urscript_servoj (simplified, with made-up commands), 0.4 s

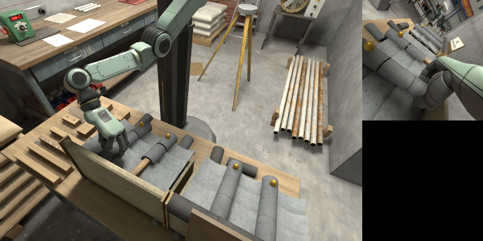R joints 97 51 42 39 -88 -110, 123 -710 198, 3 -29 -96, 99 14 -1, 52, tips 20 19 149, 31 91 150, 9 91 150, -13 51 67. Torso joints 715. Base. Camera 557 -910 788, -38 58 -72, 81 58 3
servoj([1.6921, 0.8936, 0.7283, 0.6839, -1.5348, -1.9276])
rq_move(139)
set_thumb([0.020, 0.019, 0.149])
set_index([0.031, 0.091, 0.150])
set_middle([0.009, 0.091, 0.150])
set_ring([-0.013, 0.051, 0.067])
set_torso([0.715])
set_base([0.000, 0.000, 0.0000])

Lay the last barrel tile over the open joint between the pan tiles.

servoj([1.6921, 0.8891, 0.7448, 0.6833, -1.5442, -1.9200])
rq_move(121)
set_thumb([0.020, 0.015, 0.149])
set_index([0.031, 0.097, 0.150])
set_middle([0.009, 0.097, 0.150])
set_ring([-0.013, 0.049, 0.079])
set_base([0.000, 0.000, 0.0003])
